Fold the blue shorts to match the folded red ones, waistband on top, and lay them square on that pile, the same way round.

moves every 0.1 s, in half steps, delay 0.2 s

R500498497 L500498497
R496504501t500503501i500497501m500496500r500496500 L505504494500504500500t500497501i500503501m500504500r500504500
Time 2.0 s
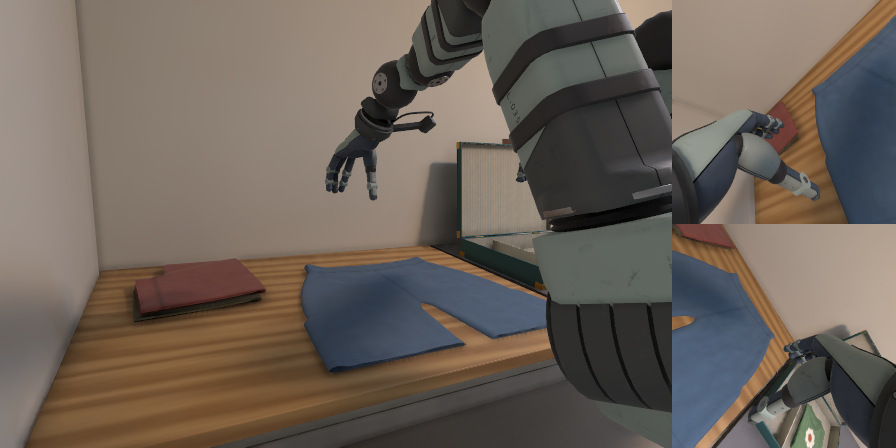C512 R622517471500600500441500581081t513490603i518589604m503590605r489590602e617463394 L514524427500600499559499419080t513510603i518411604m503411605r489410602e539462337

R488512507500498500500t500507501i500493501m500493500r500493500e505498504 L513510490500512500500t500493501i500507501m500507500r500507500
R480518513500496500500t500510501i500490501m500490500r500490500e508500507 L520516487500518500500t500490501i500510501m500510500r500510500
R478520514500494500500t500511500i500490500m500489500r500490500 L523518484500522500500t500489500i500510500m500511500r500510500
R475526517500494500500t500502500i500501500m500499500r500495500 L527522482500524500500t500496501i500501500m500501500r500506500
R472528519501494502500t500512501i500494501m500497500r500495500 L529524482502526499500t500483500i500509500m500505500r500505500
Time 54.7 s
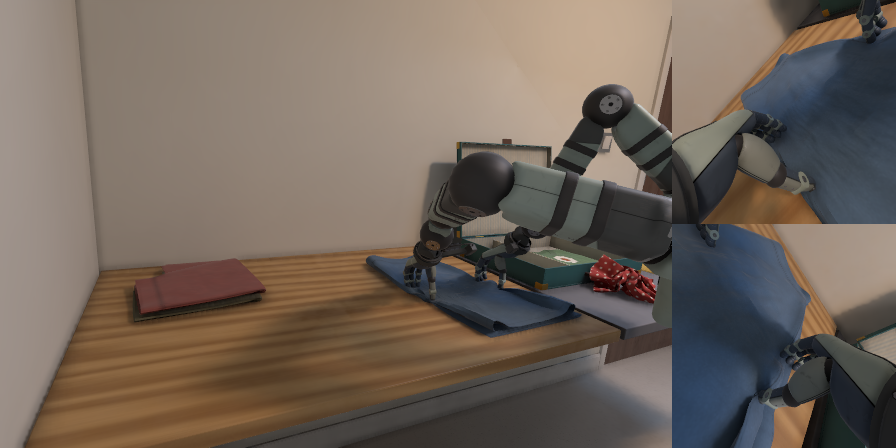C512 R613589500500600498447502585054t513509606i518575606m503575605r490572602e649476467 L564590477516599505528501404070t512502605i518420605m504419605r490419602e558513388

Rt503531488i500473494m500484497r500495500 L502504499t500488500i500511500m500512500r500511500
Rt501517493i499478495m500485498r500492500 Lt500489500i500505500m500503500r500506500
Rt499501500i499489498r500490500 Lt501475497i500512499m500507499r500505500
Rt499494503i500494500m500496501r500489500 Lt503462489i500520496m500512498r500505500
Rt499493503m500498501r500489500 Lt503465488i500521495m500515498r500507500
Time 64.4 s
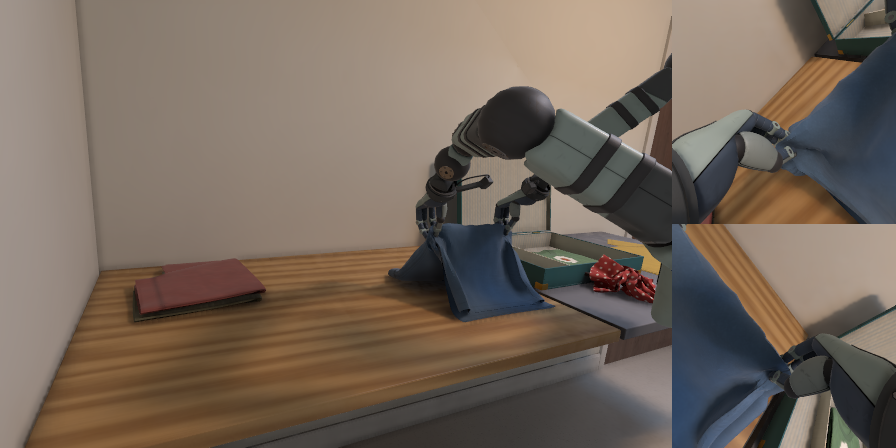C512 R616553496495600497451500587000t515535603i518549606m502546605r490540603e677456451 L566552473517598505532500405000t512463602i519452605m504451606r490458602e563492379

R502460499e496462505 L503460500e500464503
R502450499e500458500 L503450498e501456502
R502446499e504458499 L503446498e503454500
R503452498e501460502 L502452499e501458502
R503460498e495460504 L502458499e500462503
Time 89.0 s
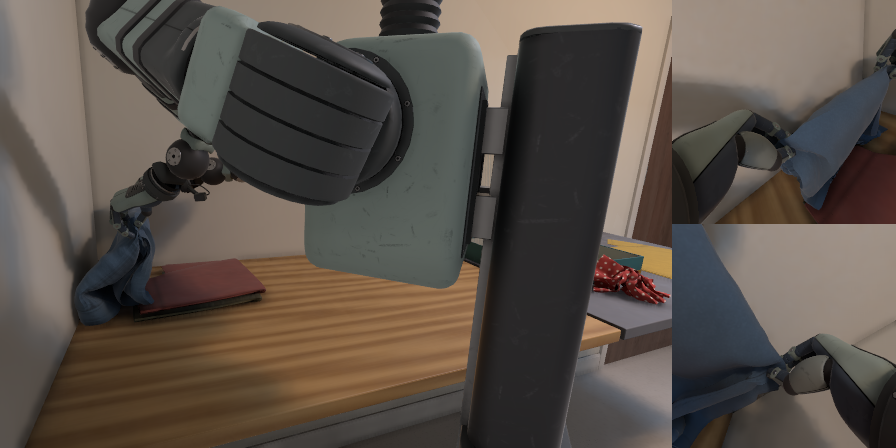C512 R385548483445583493424446465000t520536603i518549607m507544605r490539603e489499469 L410548433481589542596509526000t511462602i519453606m502452606r490460602e451473367

B465461507
B466462507
B472469506
L491502492 B481479505
B492491502
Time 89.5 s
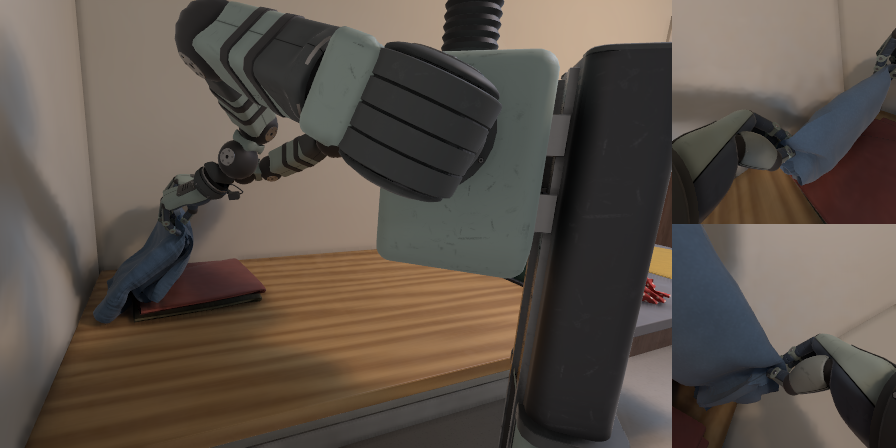C512 R407547492444582491425445463000t520536603i518549607m507544605r490539603e509499480 L433547442479589541595510528000t511462602i519453606m502452606r490460602e474473376

R494498489
hold
hold
hold
hold
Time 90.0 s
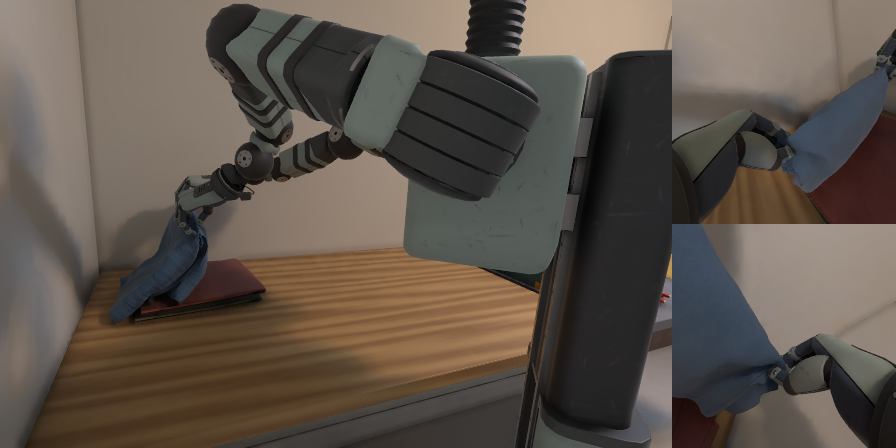C512 R408548492445583491425446462000t520536603i518549607m507544605r490539603e511499481 L434548442479589541595508529000t511462602i519453606m502452606r490460602e476473377

hold
hold
hold
R504496495 L502498496
hold
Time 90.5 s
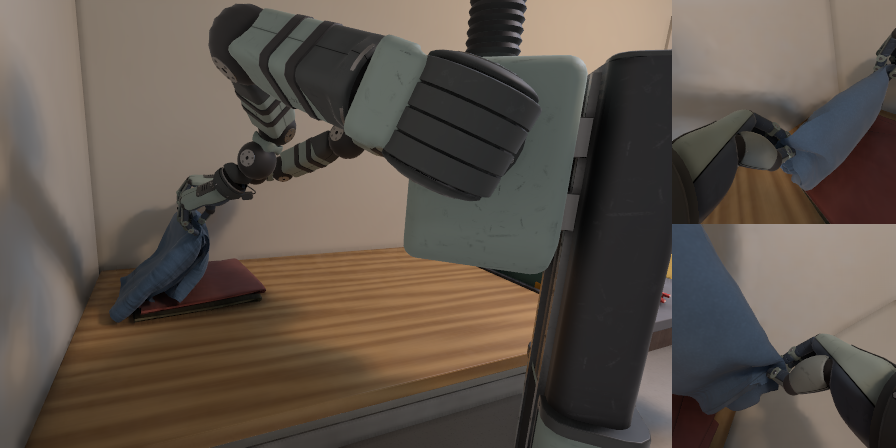C512 R409547493445583491425446462000t520536603i518549607m507544605r490539603e512499481 L435547443479589541595509529000t511462602i519453606m502452606r490460602e477473377

hold
hold
hold
hold
Le493512498
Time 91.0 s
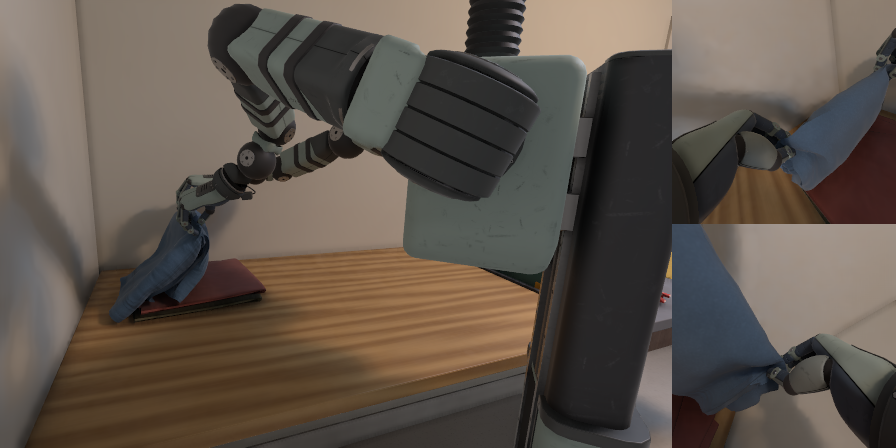C512 R410547493444583491425446462000t520536603i518549607m507544605r490539603e512499481 L436547443479589541595509529000t511462602i519453606m502452606r490460602e477473377

Le486522495
R505498496 L503500498e485526494
R509502498 L506504501e493520500
R514510502 L511510504e500516507
R519514505498500501500 L518516507501502502500
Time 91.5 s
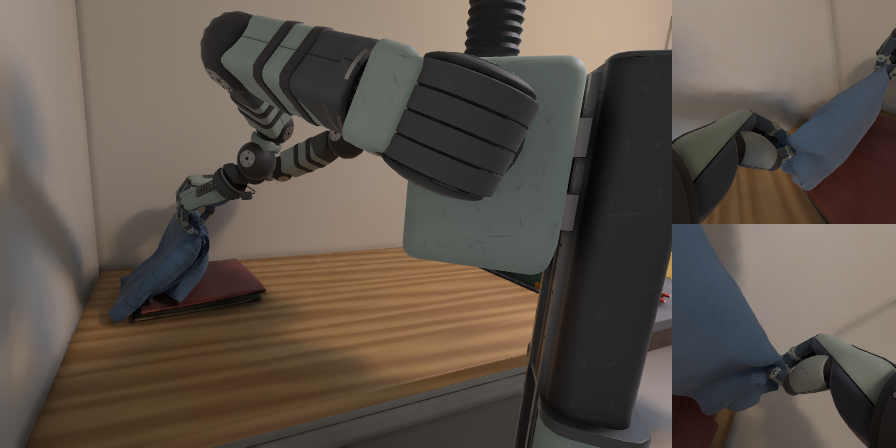C512 R410547493444583491425446462000t520536603i518549607m507544605r490539603e512499481 L436548443479589541595509529000t511462602i519453606m502452606r490460602e474476376

R520518507 L520520510
R520522507500500503500 L521522511501502502500
R522522509500500503500 L523524510
R525524509498500501500 L523526510501502502500
R525524509498500501500 L524526512502502503500e508532517
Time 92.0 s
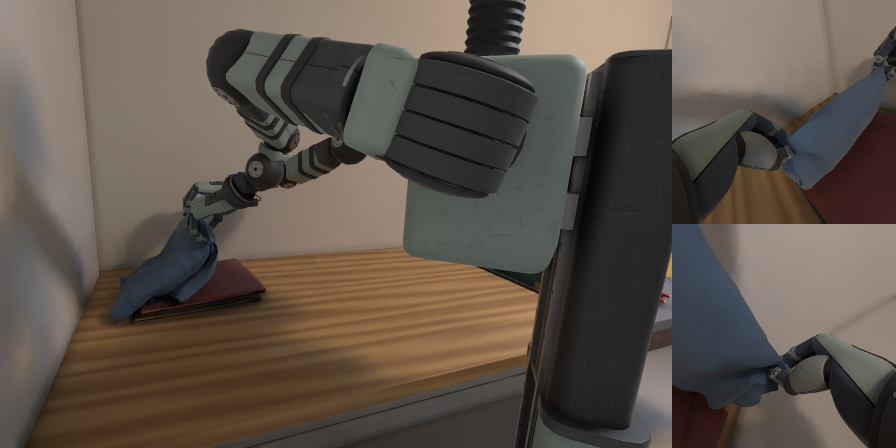C512 R414553496443582490426444463000t520536603i518549607m507544605r490539603e514505483 L440553447479588542596510528000t511462602i519453606m502452606r490460602e476481380

R525526509500500503500 L525528513
R525528509498500504500 L525530513501502502500
R526528510 L524528512500502503500
R527526512498500501500 L525528513500502503500
R526522510 L524526514502502503500e510540513
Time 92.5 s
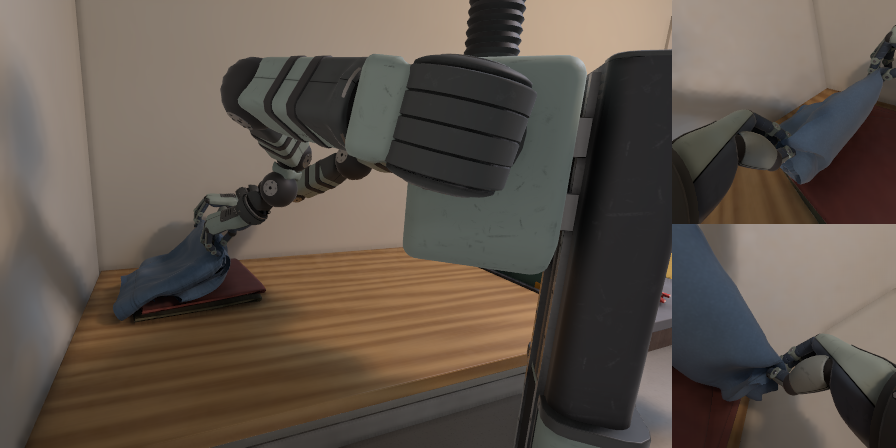C512 R420562500442580488427442464000t520536603i518549607m507544605r490539603e518517483 L447562451478588543596512526000t511462602i519453606m502452606r490460602e480488385

R525524506498500501500 L524526512e500554503
R521522504 L520524507e500552500
R519518505500500503500 L518520507501502502500e502544499
R519514505 L517518509e503540500
R515512503 L515514506e506532501
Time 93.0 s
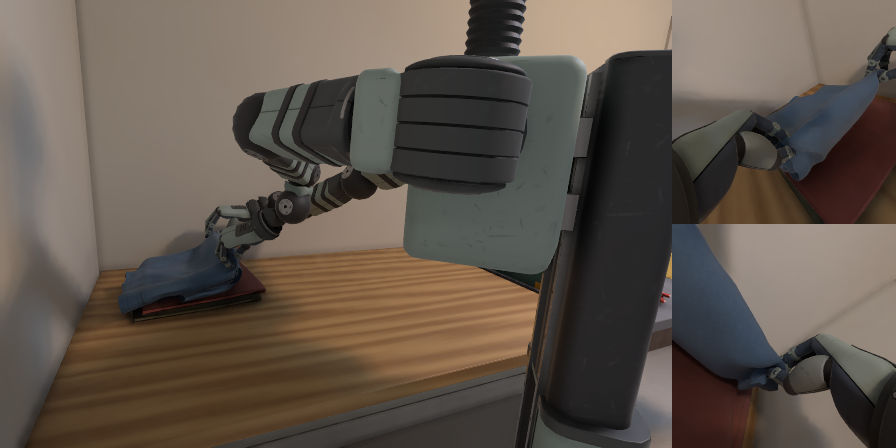C512 R424569503441580487428441465000t520536603i518549607m507544605r490539603e521525482 L452569455477587544596513525000t511462602i519453606m502452606r490460602e481500387

R510506500500500500500 L511508501e503520500
R506500495
hold
hold
hold
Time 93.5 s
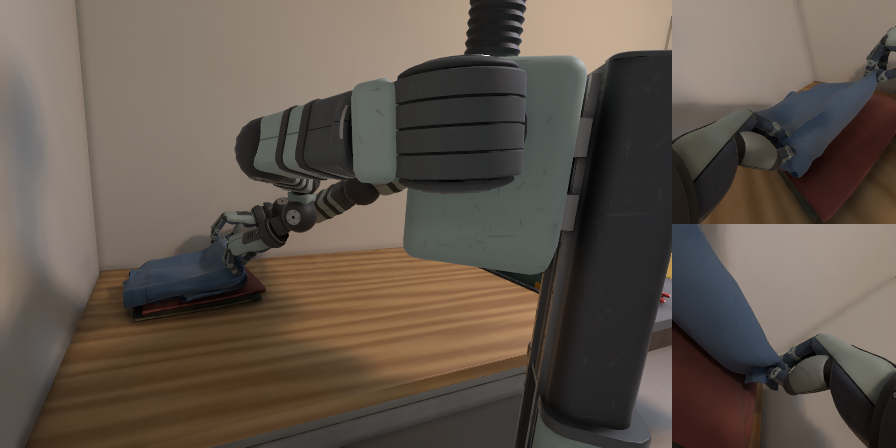C512 R426572505441579487428440465000t520536603i518549607m507544605r490539603e522526482 L454572456477587544596513525000t511462602i519453606m502452606r490460602e482504387

hold
hold
R505494494
hold
hold
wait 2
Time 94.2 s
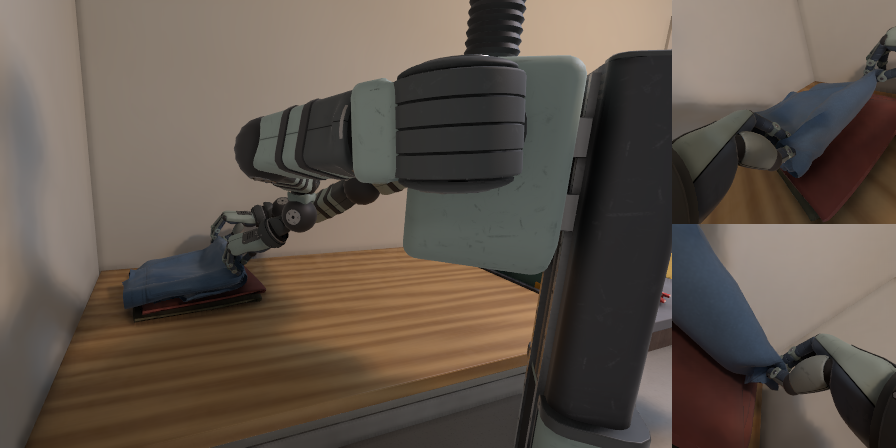C512 R426571505440579487428440465000t520536603i518549607m507544605r490539603e522526482 L454572456477587544596513525000t511462602i519453606m502452606r490460602e482504387

R509498498 L504502499501502502500
R513502500 L510504503501504502500
R516506501501502502500 L515508503503506500500
R518506501 L515510503503506500500e496514495
R520506503501502502500 L515510503503506500500e497520492
R520508503501502502500 L516510505503506500500e499516496
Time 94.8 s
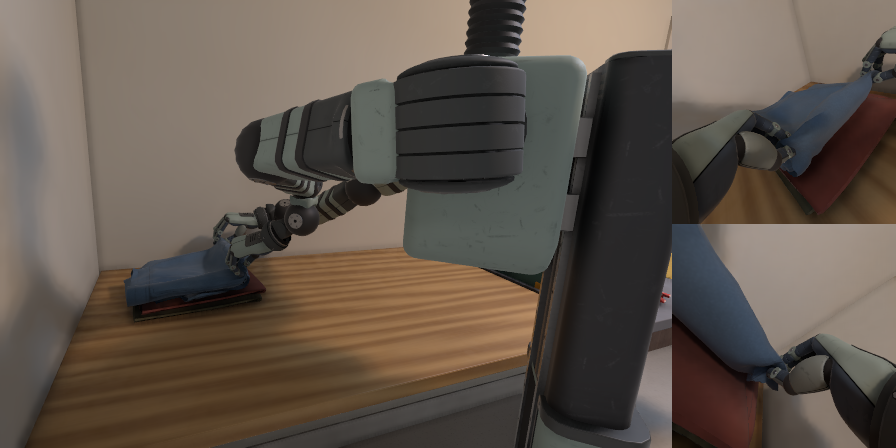C512 R429573506440579487428440465000t520536603i518549607m507544605r490539603e524527483 L456574458478586546597514521000t511462602i519453606m502452606r490460602e482506386

R520508503501502502500 L516512505503506500500e499516496
R520508503501502502500 L516512505503508500500e498514494
R518508504501502502500 L516510505504508499500e497512492
R518508504501502502500 L515510503504506499500e497514492
R517504502501502502500 L512510503503506500500e498512494
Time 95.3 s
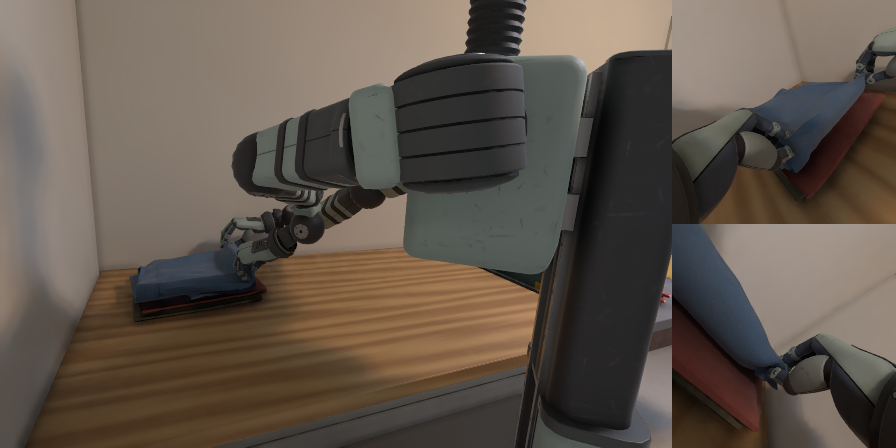C512 R433577509438578489429439466000t520536603i518549607m507544605r490539603e526529484 L461577460481585550598514515000t511462602i519453606m502452606r490460602e481510385

R513502500 L511508504e500512497
hold
R505498496
hold
hold
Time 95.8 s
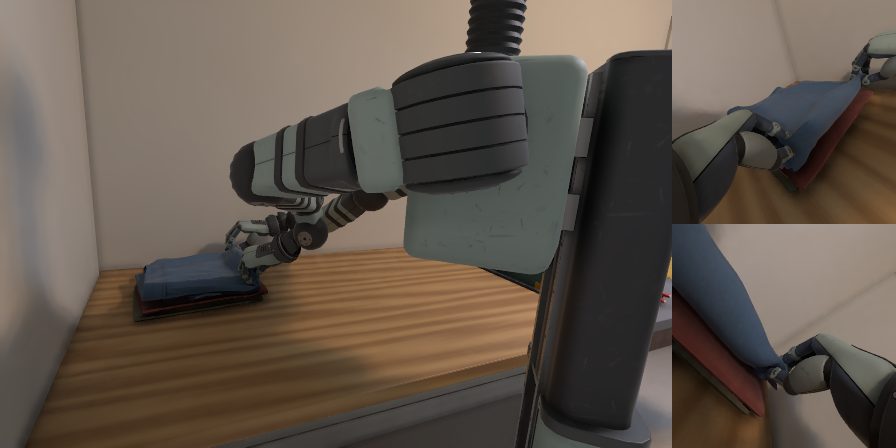C512 R435578510438578490429439466000t520536603i518549607m507544605r490539603e528530484 L462579461482584551598514513000t511462602i519453606m502452606r490460602e481512384

hold
hold
hold
R502496496
hold
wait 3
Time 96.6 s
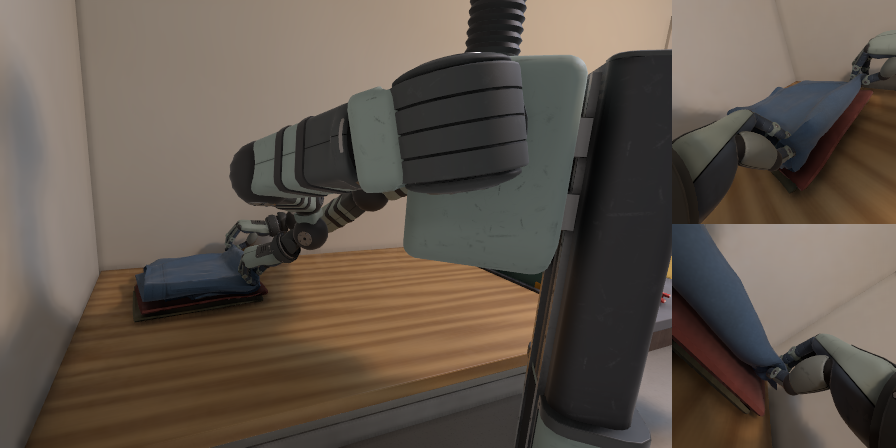C512 R435578510438578490429439466000t520536603i518549607m507544605r490539603e528530484 L462579461482584551598514513000t511462602i519453606m502452606r490460602e481512384

R505496496t498527485i498477489m497491495r499502500 L505498496t506474485i497520490m502511494r500498501
R508498497t495508496i499493496m497503499r499510501 L508498497t503494496i498505497m501499498r499492501e496510495
R509498498t494484501i500512499m498515500r499523501 L508498497t502517502i499487500m501488499r499478501e495512494
R509496498t494476502i500518499m499519500r500522500 L508496497t501526502i499482499m500484499r499476500e499510496
R508496497t495474501i500518499m499516500r501514499 Lt501528502i499480499m500483500r501482499e499508496
R509496495t498486500i500509499m500511500r501508499 L505498496t500516500i499488499m500491500
Rt499496500i500502500r501506499 L506498495t500505500i500496500m500497500e498508497
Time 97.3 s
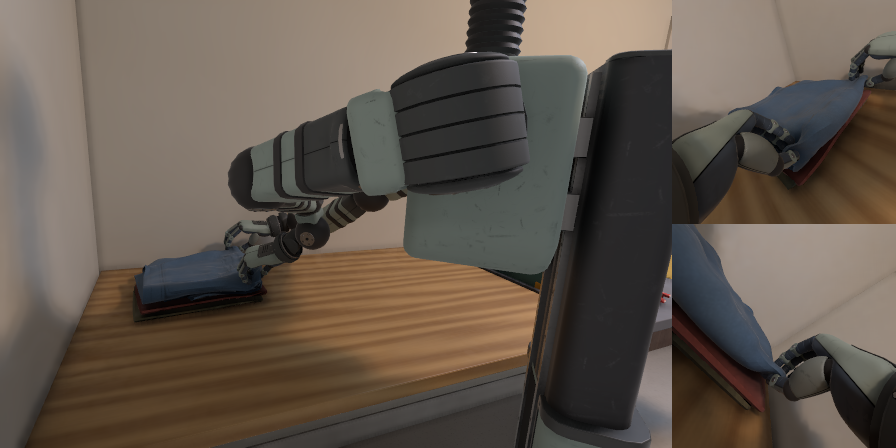C512 R436579510438578490429439466029t514520605i518562606m504559605r489560603e528530484 L464578461482584551598514513027t513479604i518440606m503438605r488438603e480515383

R508496497 L506496495i500501500m500501500e499510496
R510492497t500501500r500502500 L505492494e496506495
R514486495 L505486491i500501500e496504495
R514480495 L507482487e494506492
R518478497e508466524 L509480485e494508492
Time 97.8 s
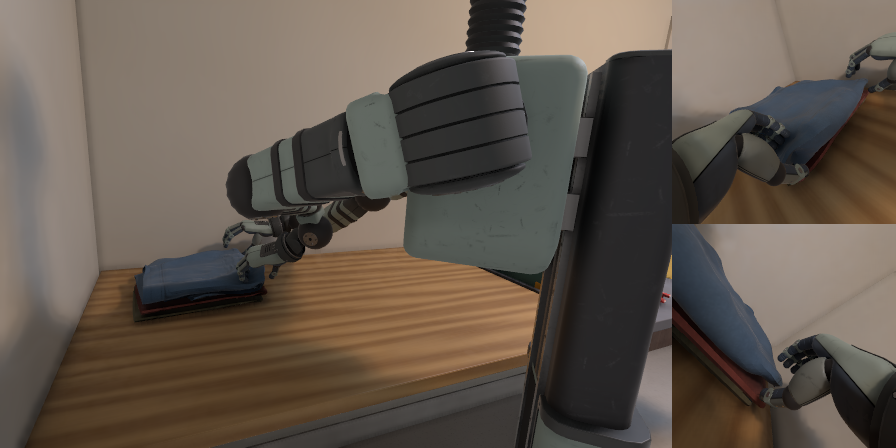C512 R437578511438578490429439466043t512512604i518567606m504567605r490567602e529529486 L465577460482584551598514513042t513488605i518433605m503433605r490433602e480517381

R520476497 L511478484e497510492
R523476497 L508478484
R523478497 L509478483
R523478497 L512476486500502500500
R522478499 L520476493502504499500e508548481
